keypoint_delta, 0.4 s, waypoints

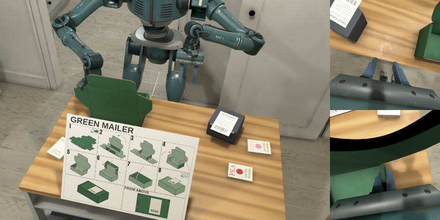R -248 979 988, -5 95 -32, -98 1 18, 8. L 141 875 1080, -4 94 -34, -98 2 18, 44. Base. Camera 1895, 4 70 71, 100 -5 0

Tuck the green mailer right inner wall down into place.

R500504500528500495472500505 L500500500500499500500499500 B500500500
